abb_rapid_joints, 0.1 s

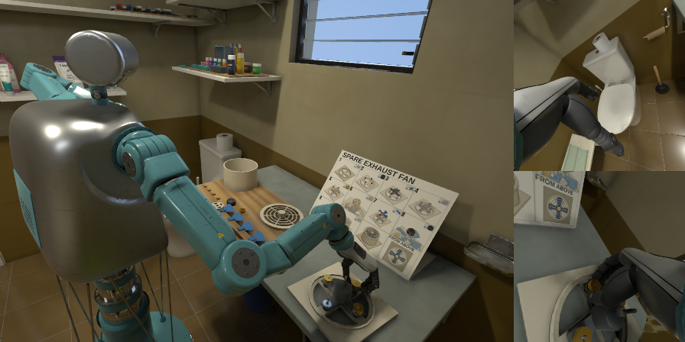R joints 5 56 9 89 21 -82 70, 403 -641 46, 0 -1 -100, 26 -97 1, 24, tips 15 27 124, 24 67 125, 6 66 125. L joints 28 112 -45 136 45 -48 86, 365 446 157, 0 0 -100, -91 -42 0, 96, tips 15 12 123, 21 -106 124, 4 -106 125. Torso joints 316. Base. Camera -194 -767 627, 69 59 -42, 66 -75 4
T_ROB_R: MoveAbsJ [5.4,56.0,8.7,89.4,20.8,-82.5,70.4], vmax, fine, tool0;
T_ROB_R: g_MoveTo 24.4;
T_ROB_R: Set_thumb [14.9,27.1,123.9];
T_ROB_R: Set_index [24.0,66.5,125.1];
T_ROB_R: Set_middle [5.9,66.4,125.1];
T_ROB_L: MoveAbsJ [28.0,111.8,-44.8,136.1,45.4,-48.3,85.7], vmax, fine, tool0;
T_ROB_L: g_MoveTo 96.0;
T_ROB_L: Set_thumb [15.2,11.9,123.1];
T_ROB_L: Set_index [21.2,-105.6,124.3];
T_ROB_L: Set_middle [4.1,-106.2,125.3];
Set_torso [316.4];
Set_base [0.0,0.0,0.0];

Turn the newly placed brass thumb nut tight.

T_ROB_R: MoveAbsJ [-7.7,60.7,16.4,90.8,33.8,-65.0,51.5], vmax, fine, tool0;
T_ROB_R: g_MoveTo 17.1;
T_ROB_R: Set_thumb [14.9,31.1,123.9];
T_ROB_R: Set_index [24.0,62.5,125.1];
T_ROB_R: Set_middle [5.9,62.4,125.1];
T_ROB_L: MoveAbsJ [27.9,111.6,-44.8,136.0,45.3,-48.4,85.7], vmax, fine, tool0;
